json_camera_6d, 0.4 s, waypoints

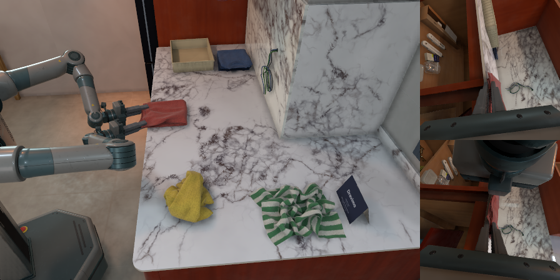R -322 -76 1524, 77 -33 54, 13 -75 -65, 7. L -332 -165 1625, 85 -26 46, 13 -75 -65, 8. Base. Camera 959, -1 -75 -66
{"right": {"position": [-0.322, -0.076, 1.524], "rotation": [-0.624, -0.572, 0.532, 0.133, -0.749, -0.649], "gripper": 0.007}, "left": {"position": [-0.332, -0.165, 1.625], "rotation": [-0.512, -0.611, 0.604, 0.128, -0.749, -0.650], "gripper": 0.008}, "base": [0.000, 0.000, 0.000]}

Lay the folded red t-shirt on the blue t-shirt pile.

{"right": {"position": [-0.293, -0.155, 1.456], "rotation": [-0.527, -0.762, 0.376, 0.557, -0.644, -0.524], "gripper": 0.005}, "left": {"position": [-0.304, -0.246, 1.557], "rotation": [-0.438, -0.763, 0.476, 0.557, -0.646, -0.522], "gripper": 0.005}, "base": [0.000, 0.000, 0.000]}
